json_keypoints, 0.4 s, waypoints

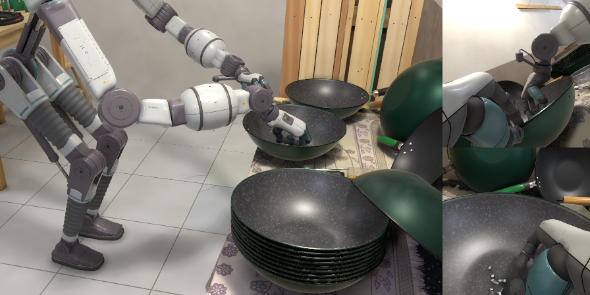R 833 50 581, 1 41 -91, 99 -13 -4, 7, tips 24 39 133, 26 78 136, 9 54 93. L 699 195 656, 49 -47 -74, -54 51 -67, 0, tips 23 -54 151, 30 -71 153, 6 -73 153. Base. Camera 923 -1478 1347, -20 87 -46, 97 23 2
{"right": {"points": [831.0, 1.3, 690.0, 819.4, 52.2, 581.1, 846.1, 48.7, 579.9], "thumb": [23.8, 38.7, 133.0], "index": [26.3, 78.1, 135.6], "middle": [8.8, 54.0, 92.8]}, "left": {"points": [640.2, 250.4, 744.5, 693.2, 199.7, 649.0, 704.0, 189.5, 662.5], "thumb": [22.6, -54.2, 151.0], "index": [29.8, -71.3, 153.5], "middle": [5.9, -72.5, 153.4]}, "base": [0.0, 0.0, 0.000]}

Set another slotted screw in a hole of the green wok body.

{"right": {"points": [831.4, -0.2, 673.8, 829.8, 55.3, 566.5, 855.8, 48.2, 565.8], "thumb": [23.9, 38.8, 133.0], "middle": [8.8, 54.1, 92.3]}, "left": {"points": [640.3, 250.4, 743.6, 693.4, 199.7, 648.3, 704.2, 189.5, 661.7], "thumb": [25.3, -68.6, 145.1], "index": [29.2, -56.0, 147.5], "middle": [6.4, -67.2, 151.4]}, "base": [-0.1, 0.0, 0.000]}
